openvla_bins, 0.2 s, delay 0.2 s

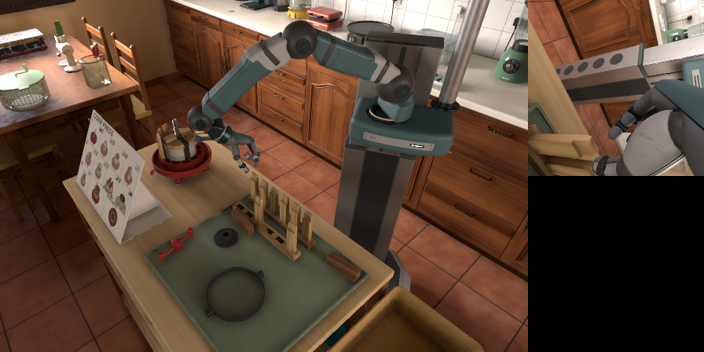R -43 -33 1195, 34 90 27, 73 -43 52, 13, tips 15 27 125, 15 67 125, 7 43 74. Base. Camera 1715, -2 -78 -63

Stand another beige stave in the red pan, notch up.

128 128 128 128 128 128 35 128 128 128 128 128 128 128 128 128 128 128 128
